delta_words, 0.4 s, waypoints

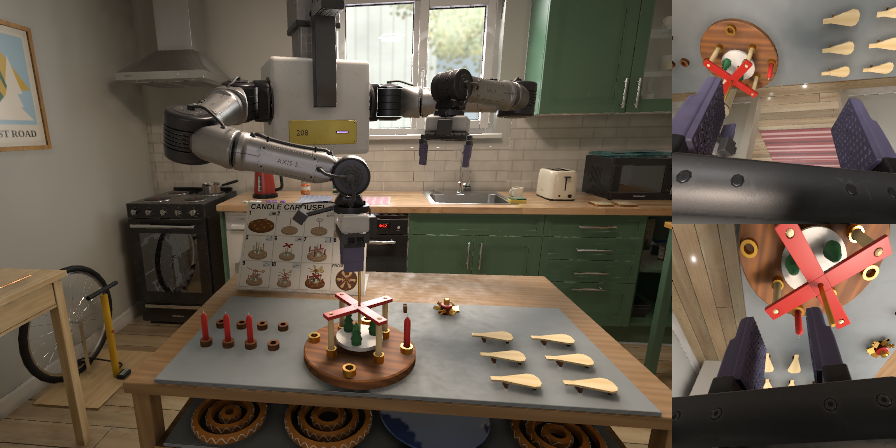R 28 254 739, 0 100 -1, -12 1 99, 36. L 260 73 946, -8 99 -8, 90 3 -43, 90. Base. Camera 1360, 0 23 97, 100 1 0

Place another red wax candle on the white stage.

R left 148 down 7 away 33 cw 1 L right 0 tipaway 0
